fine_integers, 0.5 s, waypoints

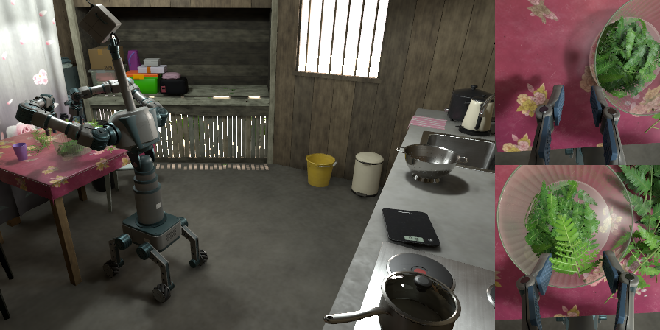R 586 -3 182, 26 -1 -97, 0 -100 0, 63. L 578 178 193, 26 -8 -96, 0 -100 8, 34. Base. Camera -1509 1403 928, 45 -79 -41, -87 -50 0
58631,-276,18233,31098,-55,4069,6290,57816,17762,19346,30357,104,4078,3401,0,0,0

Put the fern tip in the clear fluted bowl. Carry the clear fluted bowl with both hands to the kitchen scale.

61851,2009,10139,31103,-58,4114,5327,57862,17700,19313,30359,-132,4031,3400,-3,-11,-1
